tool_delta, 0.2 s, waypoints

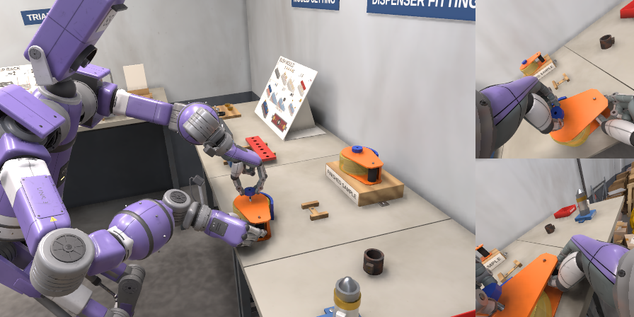R 7 566 784, 67 55 50, 60 0 -80, 8, tips 15 30 124, 15 62 125, 7 45 62, -10 43 56. L -9 496 872, 0 100 0, -97 0 -24, 23, tips 15 -27 124, 24 -66 125, 6 -65 125, -10 -42 56. Camera 1390, -3 42 91, 100 8 0

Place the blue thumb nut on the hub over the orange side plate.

R500500500500500500492t503522492i504479492m500500500r500500500 L499500504500500500486t502478493i498511497m500511496r500500500
